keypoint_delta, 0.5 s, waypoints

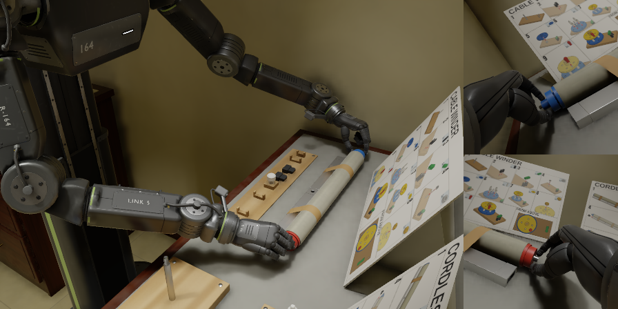R 83 614 659, 60 76 24, 75 -43 -51, 8, tips 12 25 105, 13 54 105, 5 37 63, -8 34 56, -18 33 51. L 329 613 1021, 20 87 -46, -75 44 50, 11, tips 13 -22 104, 13 -56 105, 5 -36 62, -8 -34 55, -18 -33 50. Base. Camera 639, -2 51 86, 100 4 0

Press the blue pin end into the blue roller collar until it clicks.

R501500502497503501503498496t501500500i499500500m500499500r500500500l500500500 L496500493496502503503498498t500501500i499499500m500500500r500500501l501500499 B500500500
